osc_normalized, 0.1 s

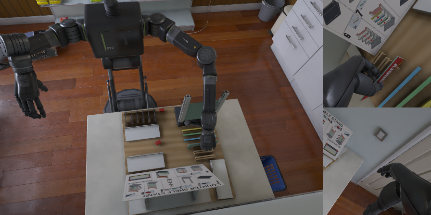R 472 -281 1278, 0 0 -100, 100 0 0, 96, tips 15 -12 123, 21 106 124, 4 106 125, -13 107 122, -28 104 102. L 600 411 890, -23 22 -95, -95 16 27, 5, tips 15 -35 125, 21 -57 126, 4 -55 126, -13 -55 122, -28 -57 109. Base. Camera 930 76 1981, -47 11 -88, 15 99 4

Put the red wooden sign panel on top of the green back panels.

[0.000, 0.000, 0.000, 0.000, 0.000, 0.000, -1.00, 0.000, 0.000, 0.000, 0.000, 0.000, 0.000, 0.000, 0.000, 0.000, 0.000, 0.000, 0.000, 0.000, 0.000, 0.000, 0.000, 0.000, 0.000, 0.000, 0.000, 0.000, 1.00, 0.000, -0.017, 0.004, 0.000, -0.033, 0.001, 0.000, 0.000, 0.000, 0.000, 0.000, 0.000, 0.000, 0.000, 0.000, 0.000, 0.000, 0.000]
